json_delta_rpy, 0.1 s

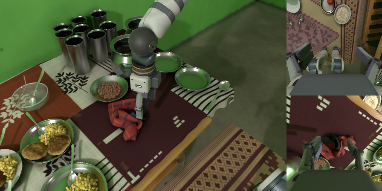R 285 -500 95, 0 0 -100, 83 56 0, 76. L 337 -65 131, 0 0 -100, 0 -100 0, 120. Camera 553 -131 612, -40 -56 -72, -80 60 -2

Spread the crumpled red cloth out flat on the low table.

{"right": {"position": {"x": -0.4, "y": 0.4, "z": -13.2}, "grip": 0.35}}
